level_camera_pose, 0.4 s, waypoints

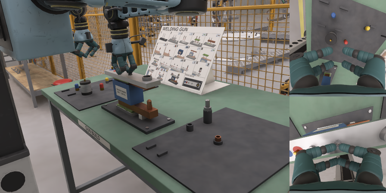R -91 233 891, 0 100 0, 39 0 -92, 3, tips 19 -10 109, 19 10 109, -19 5 107, -19 -5 106. L -291 217 1212, 0 100 0, 64 0 77, 18, tips 19 17 109, 19 -17 109, -19 -16 109, -19 17 109. Base. Camera 381, -3 33 94, 100 9 0
R477558473500600500539500408003t500500500i500500500m500500500r500500500 L427554553500600500564500577018t500500500i500500500m500500500r500500500 B500500500

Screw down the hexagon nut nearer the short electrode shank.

R477558475500600500496500400000t500513489i500481483m500485486r500514487 Lm500501499r500499500
